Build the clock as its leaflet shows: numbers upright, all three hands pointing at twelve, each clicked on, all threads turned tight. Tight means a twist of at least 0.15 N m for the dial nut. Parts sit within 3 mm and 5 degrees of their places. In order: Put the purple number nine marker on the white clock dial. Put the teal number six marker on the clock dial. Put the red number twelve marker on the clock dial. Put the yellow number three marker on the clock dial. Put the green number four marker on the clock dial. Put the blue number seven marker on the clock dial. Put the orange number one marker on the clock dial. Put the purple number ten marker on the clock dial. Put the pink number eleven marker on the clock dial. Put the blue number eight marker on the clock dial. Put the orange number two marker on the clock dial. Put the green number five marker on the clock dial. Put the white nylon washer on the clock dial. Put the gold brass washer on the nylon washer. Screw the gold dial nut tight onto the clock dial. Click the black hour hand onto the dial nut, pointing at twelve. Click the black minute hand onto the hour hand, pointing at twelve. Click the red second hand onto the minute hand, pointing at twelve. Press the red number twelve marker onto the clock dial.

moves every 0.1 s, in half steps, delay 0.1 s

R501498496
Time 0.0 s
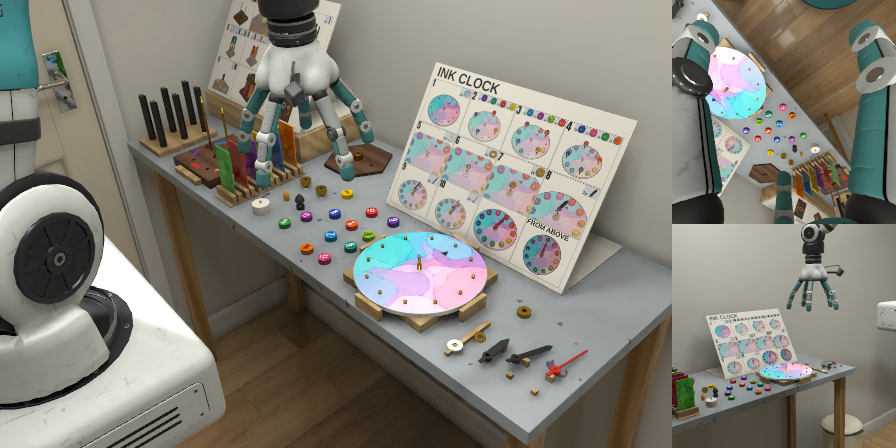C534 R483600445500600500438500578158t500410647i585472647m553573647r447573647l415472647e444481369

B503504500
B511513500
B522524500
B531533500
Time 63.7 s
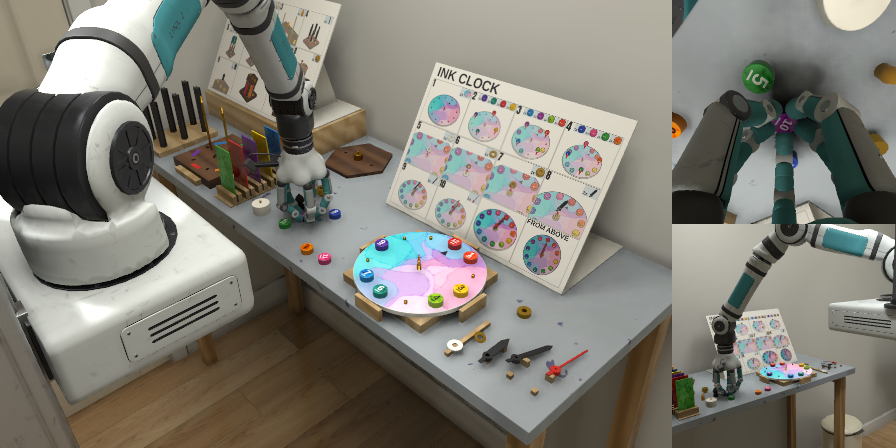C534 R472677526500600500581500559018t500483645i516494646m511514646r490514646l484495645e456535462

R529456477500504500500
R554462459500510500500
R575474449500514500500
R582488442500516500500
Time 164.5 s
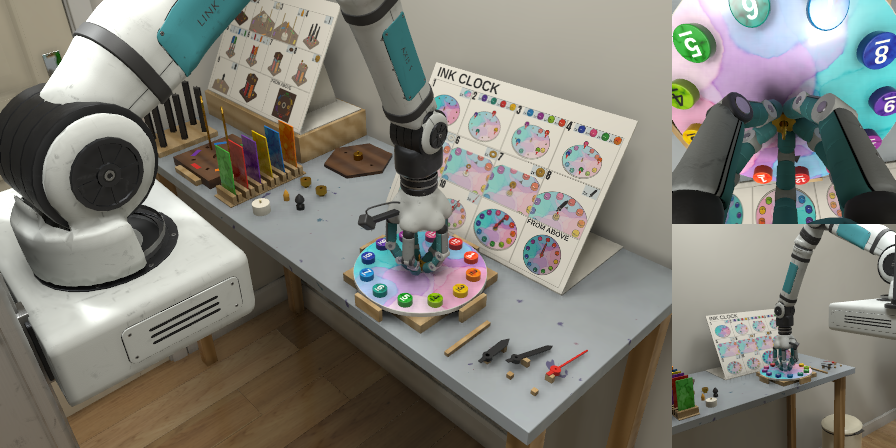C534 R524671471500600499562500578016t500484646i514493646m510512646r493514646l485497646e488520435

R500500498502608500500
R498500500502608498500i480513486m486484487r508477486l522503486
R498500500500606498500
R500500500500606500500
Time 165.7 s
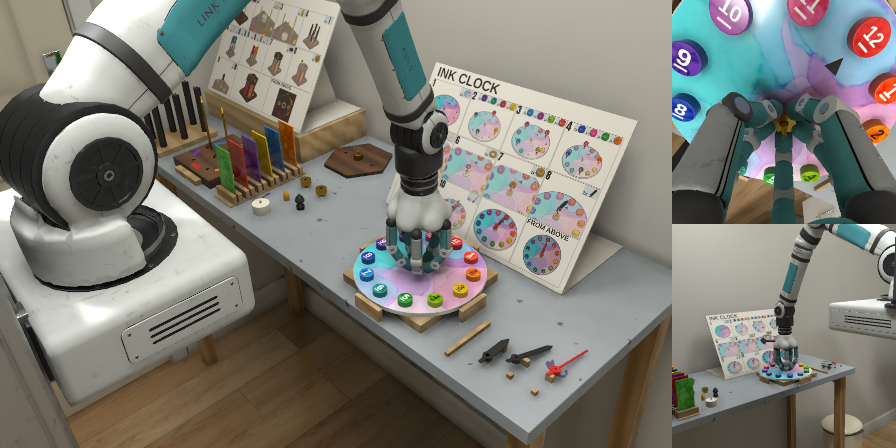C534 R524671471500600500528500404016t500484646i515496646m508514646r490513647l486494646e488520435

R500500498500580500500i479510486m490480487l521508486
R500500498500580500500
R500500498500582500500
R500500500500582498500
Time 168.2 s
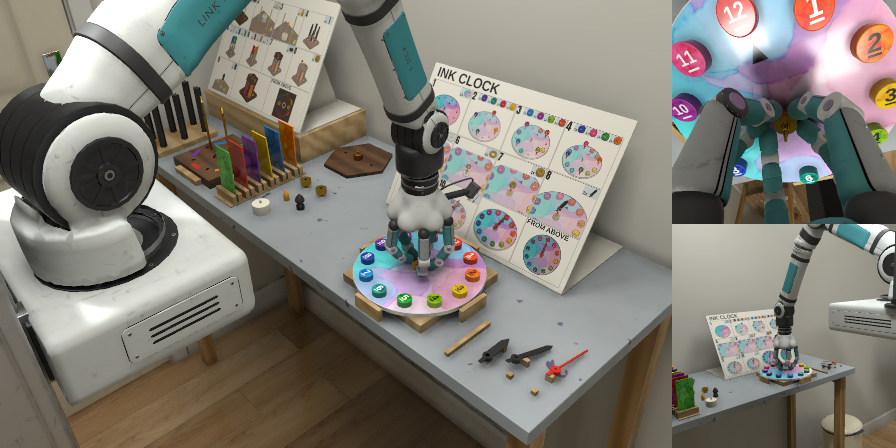C534 R524671472500600500445499417027t500480644i520495645m512519646r480504642l481488645e488520435

Ri502498501m504503500r503510503
R500498498i499499501r504507502l497504501
R500496498500472500500i500499501m502500501r504506502
R500496498500430500500i499500500m500499500r503502500l500501500
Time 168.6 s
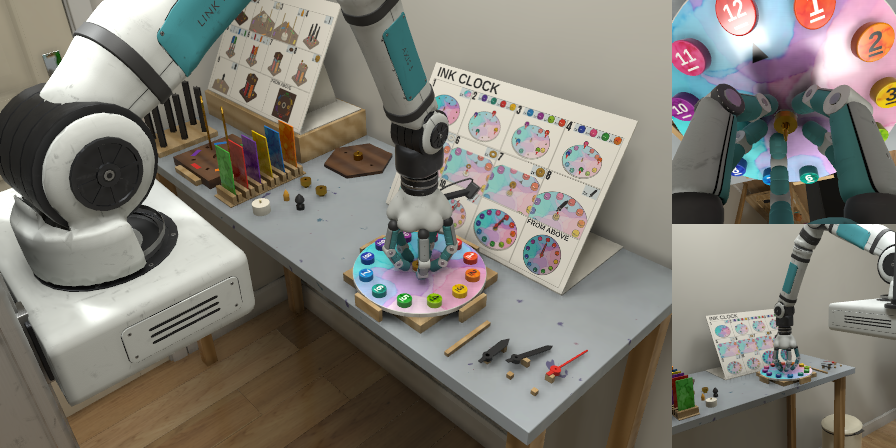C534 R524671472500600500447499415034t500477646i523493646m516523646r484517646l476493646e488520435

R498496498502402500500t500507497i491503495m493491496r508493495l510503495
R498498498502394500500t500513494i483505491m488484491r512485490l518505490
R501500496500394500500t500499501i501500501m500500501r500502501l500499501
R500502498500394500500i506498503
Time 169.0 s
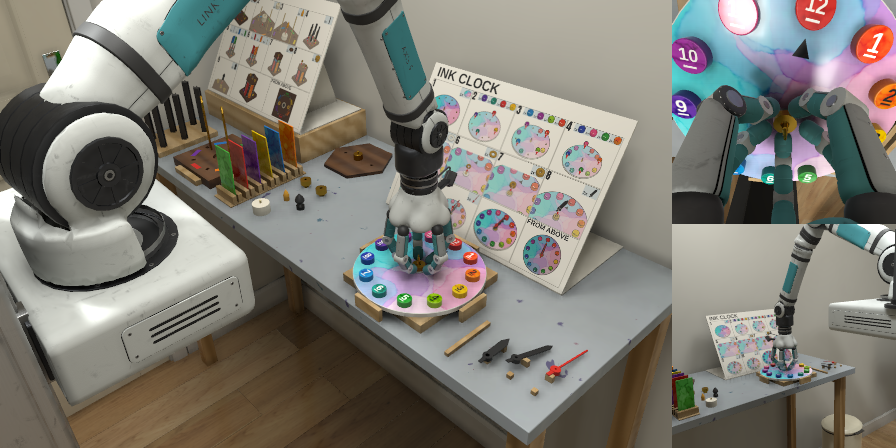C534 R524671471500600500515500401017t500484643i516495643m510514642r489512643l485495642e488520435

R500502498500420500500t500501500i495501498m499498499r505498498l503502499
R500500498500464500500t500514493i481505489m489484489r513485489l518506489
R500500498500492500500t500519489i474508483m484477483r516478483l526509483
R500498498i479507486m487482487l521507486
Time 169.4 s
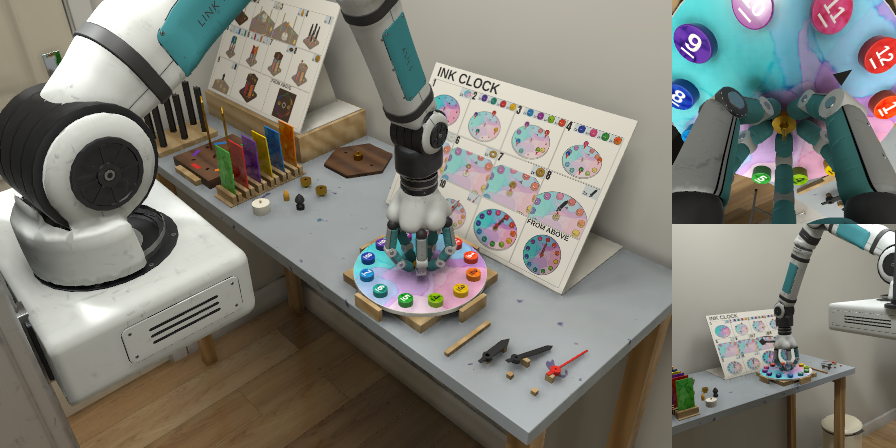C534 R524672471500600499558499418018t500484644i515495643m510514643r490514644l485495643e488521436

Rt500511494i484505490m490487491r511484489l516507490
Rt500511493i483505489m489487490r511484488l516507489
R500496498502514500500l517507489
R500496498502536500500t500512493i482505488m489486489r512483487l518508488
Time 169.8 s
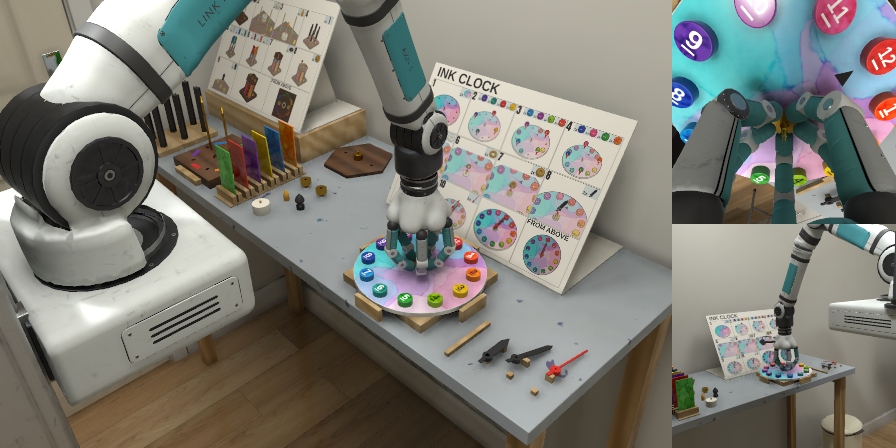C534 R524672471500600500555500416017t500484644i515495643m510514643r491514644l485495643e488520436

R500496498500550500500
R500498498500552500500t500513492i482508487m488485488r511481486l519506487
R500498498500552500500m487485488r509479486l520504487
R500496498500554500500t500513492i482511487m486486488r508478485l521502486
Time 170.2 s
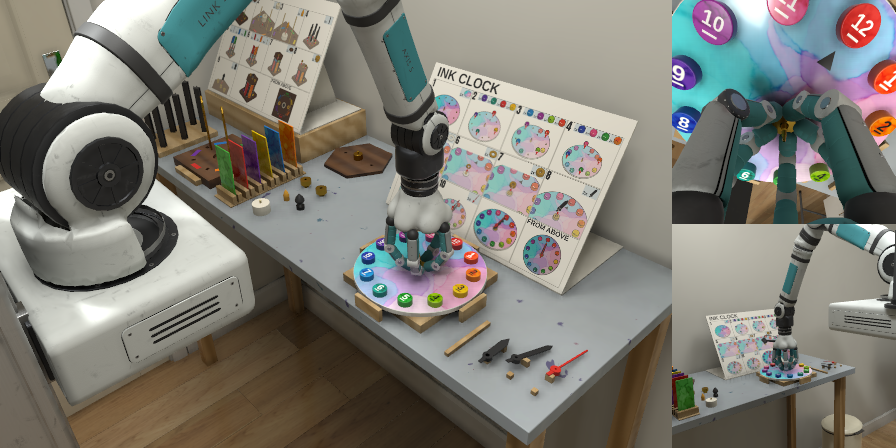C534 R524672471499600500520500402016t500485643i513492642m512511642r494516643l484499643e489521435

R498496498500554500500i483513487m485488488r507477485l522500486
R498496498500554498500i484515487m484489488r505476485l523498486
R500496500500554498500
R500496500500554500500i485517487m483490488r503474485l524496486
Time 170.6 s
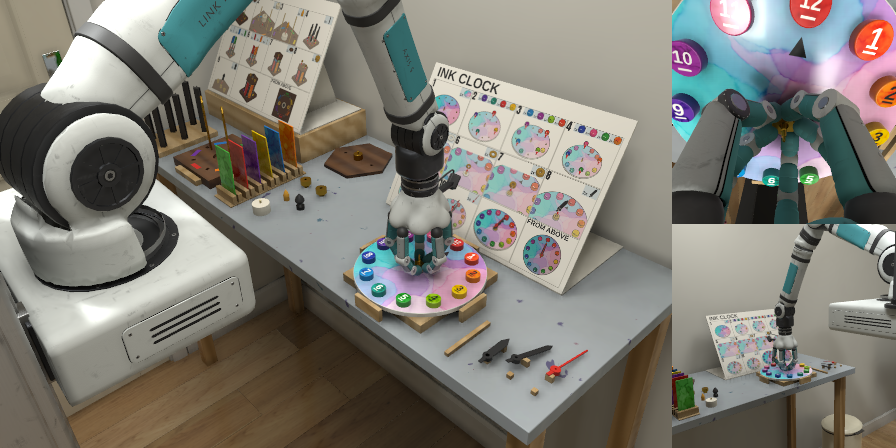C534 R524672471500600500480500402016t500485643i512491642m512510642r496516643l484499643e488520435

R500496500500554500500
R500496500500554500500i485518487m482491488r502473484l524494486
R500496500500540500500i485519487r501472484l524493486
R500496500500520498500i485521486m481491488l524492486
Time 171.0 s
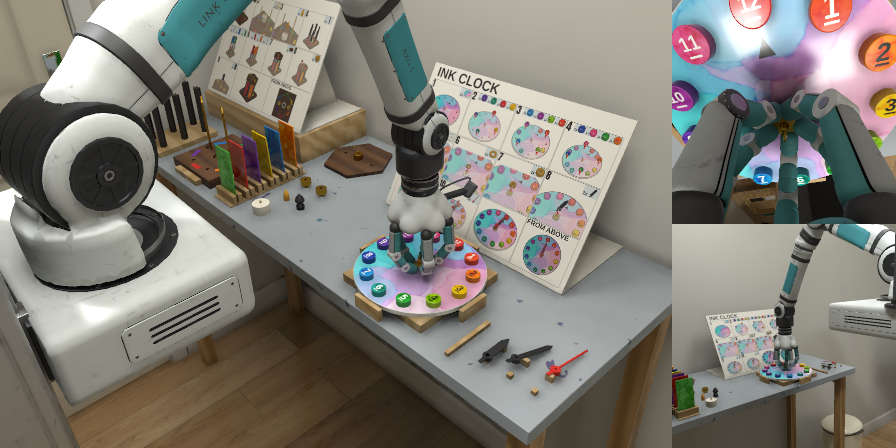C534 R524672471499600499447499415016t500485643i513491643m513511643r489512643l485499643e489521436

Rm480490487r509478484l523492486
R500496498502502500500
R497498495i487517488m479485484r517485485l515511488
Rt500509494i486502490m489484487r519496491l513512490
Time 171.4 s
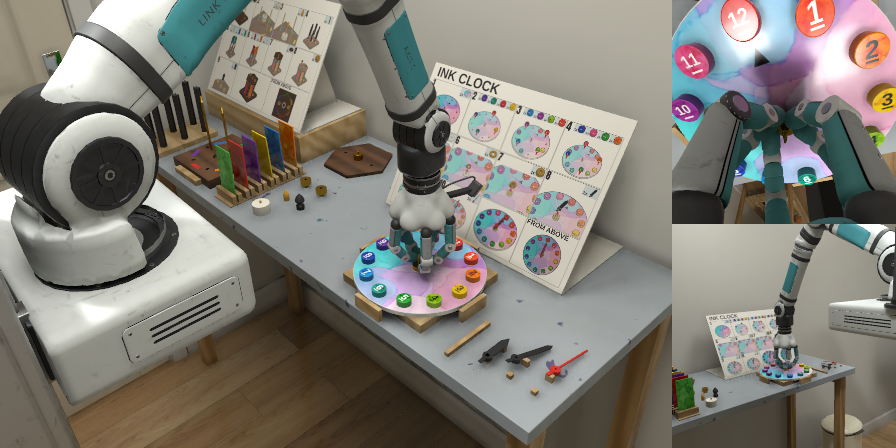C534 R525671472500600501445500417014t500488642i510502640m508514643r483500639l491491641e489520435

R498498498500500500500i486500490m489483487
R498498498t500509494
Rl514511489
Rr520495490
hold
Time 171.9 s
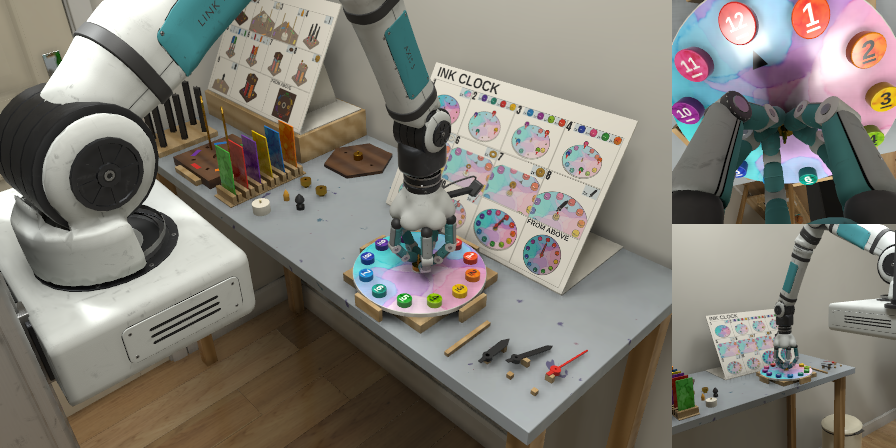C534 R525671472500600500444501417014t500489641i509500640m509514643r483500640l490492641e488520435

R500498498500500500500
Rr519495490
Rl513511489
hold
R496500497t500507495i488501492m489484488r516494491l512510491
R493502497t500501498i495499497m493490493r511499495l504507496
R489504496500498502500t500492503i506495504m500499501r504509503l492503503
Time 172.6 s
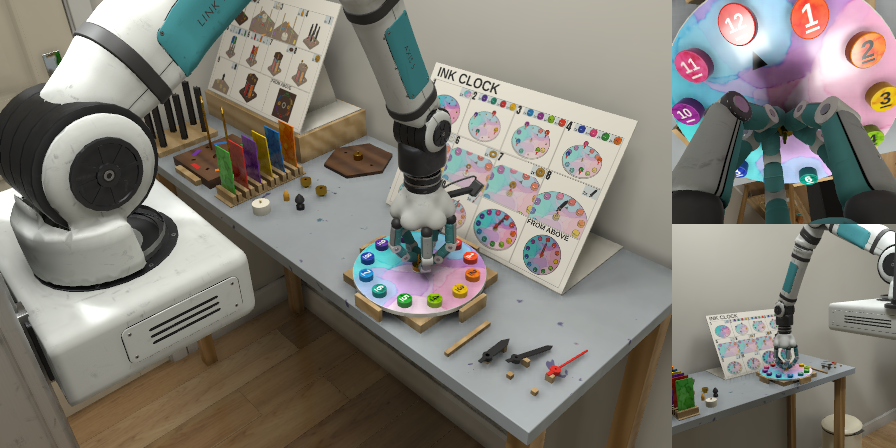C534 R525671472501600500444501417014t500488641i509500640m509514643r483501640l490492641e488520435

R489504494t500487505i513493507m504505504r498516506l485501506
R491502494500486502500i514493507m504507504r497516506l486501506
R493504495500446500500i515494507m504508504r497512505l490502504
R497500495500410500500i507497503m502504502r501507503
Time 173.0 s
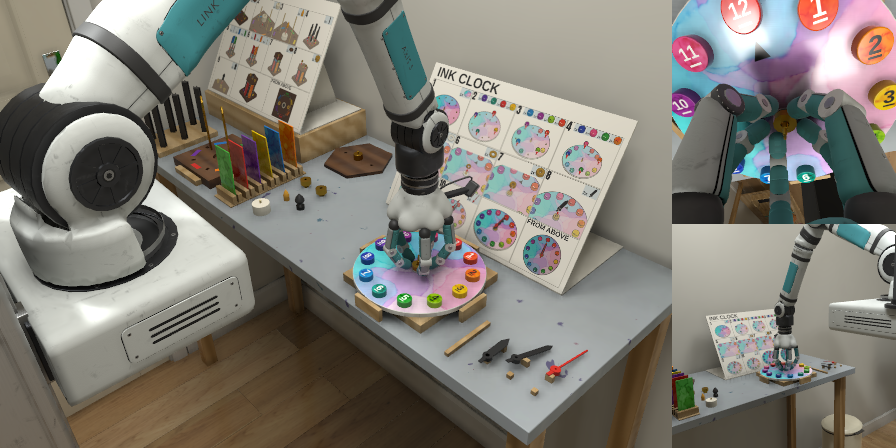C534 R524671471500600500460500408032t500476646i522493646m514519646r481516646l477493647e488520435

R499496496500396500500i501500500m500501500r503504501l499501500
R500498498500392500500r503501500
R500500498500392500500r502500499l501499500
R498502498500406500500t500501500i497501500m498497500r502499500l502499500
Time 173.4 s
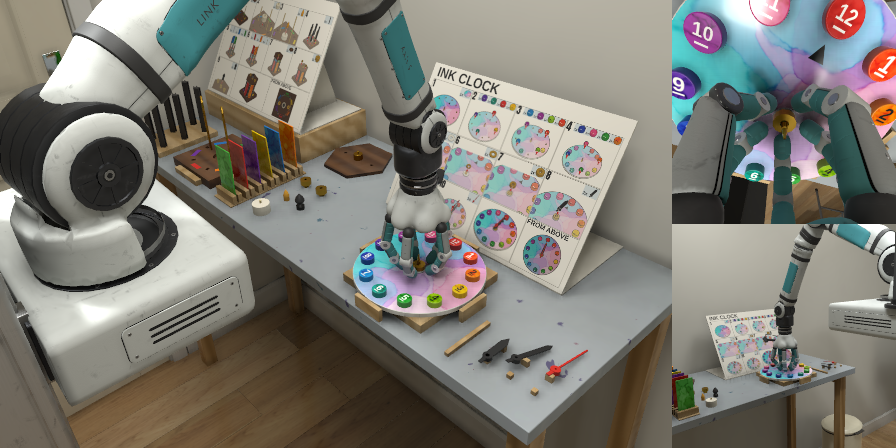C534 R524671471500600499537499407033t500475646i523492647m514519647r484519647l476494647e488520435

R498500498502446500500t500505500i494502500m497495500r504496500l506501500
Rt500508500i491503500m495492500r506493500l508503500
R501500496t500511500i490503500m497495500r507491500l510503500
Rt500504501i495502500m497495500r504496500l505501500
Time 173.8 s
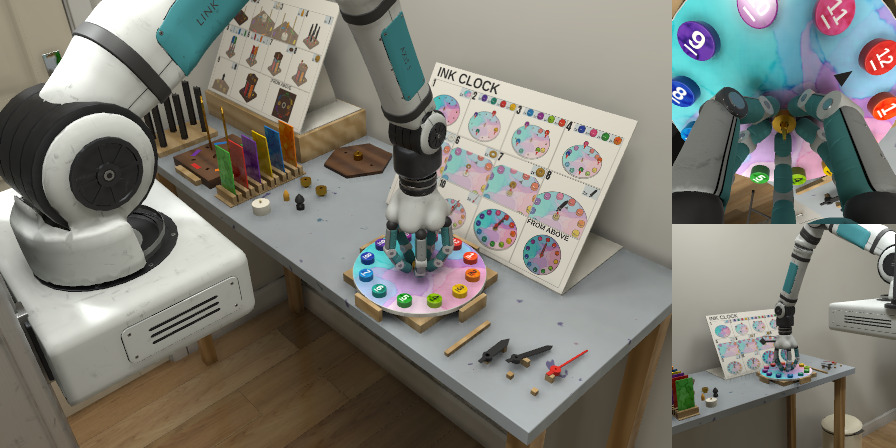C534 R524671471500600500558500419020t500482646i516495647m511514647r488514647l483495647e488520435

Rt500501500i498501499m498498499r503499499l502500499
Rt500508494i486505491m491488491r509489491l513504491
Rt500516489i476508483m485480483r516480483l523508483
R498502498500508500500t500520486i471510478m482475478r519476478l529509479
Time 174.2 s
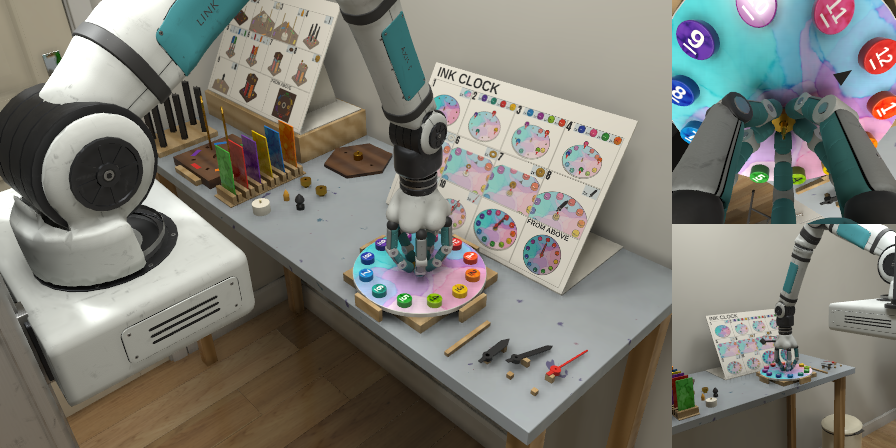C534 R524671471500600500558500419017t500484646i515495646m509513646r489513646l484495646e488520435

R498500498500528500500t500519488i472510479m483476480r519477480l528509480
R498500498500544500500i473510480l527508481
R500500498500552502500i474512480m482477480l528506481
R500500498500554502500m480479480r517477481l528504481
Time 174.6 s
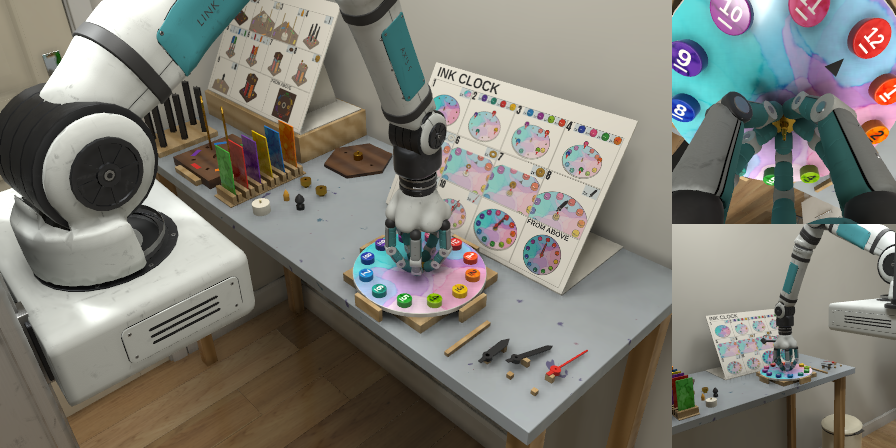C534 R524671471500600500534500406016t500485645i513492646m512510646r491514646l484499645e488520435

R500500498500554500500i475516480r515476481l528501482
R500498498500554500500m477481480r513475481l528498482
R498498498500554500500i476519480m475483480r511474481l528496482
R500498498500554500500i477521480m473484480r509473482l528493483
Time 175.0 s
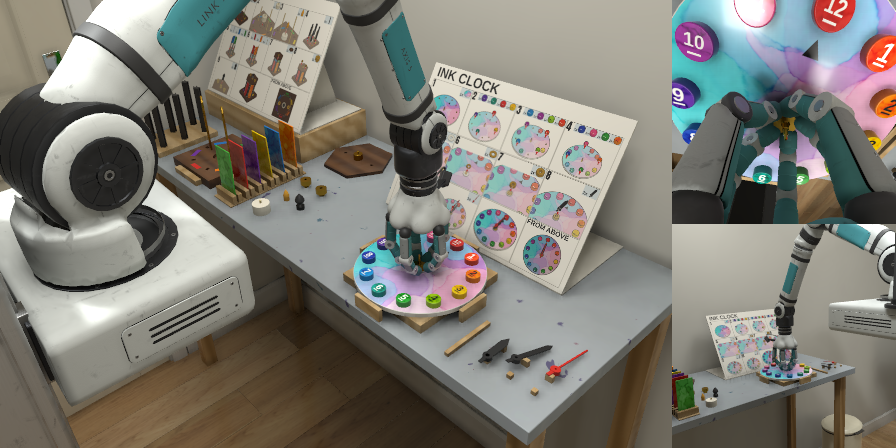C534 R524671471500600499495499400016t500485645i512489646m515508646r495515645l485502645e488520436

R500498498502556500500i477523480m472485480r507472482l528491483
R499498496502556500500i478523480m471486480r506470481l529493482
R497498495500554500500t501517489m471488481r505469480l528503481
R493500497500548502500t501515490i481516483m475490483r506467479l518520483
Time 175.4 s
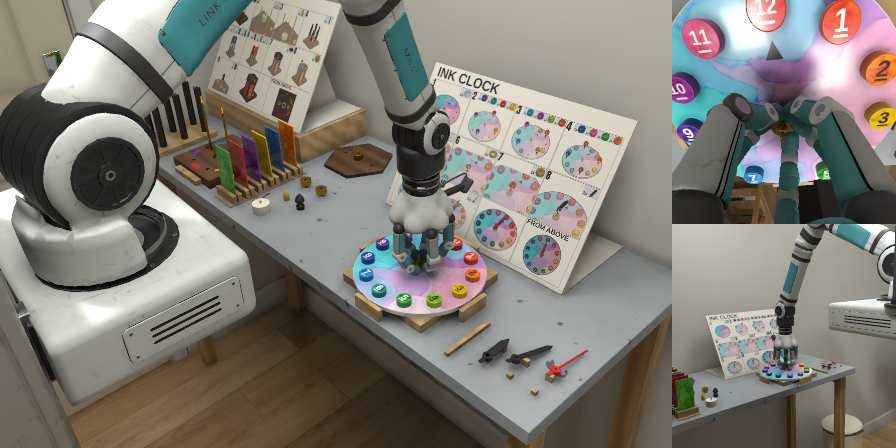C534 R525671471500600500456500410012t500487644i509495644m510503643r494518646l492486643e489520435

R488500498500528502500i485516486m478492486r506466478l519519484
Ri480508484m484486484r513471479l518518484
Rt500514491
hold
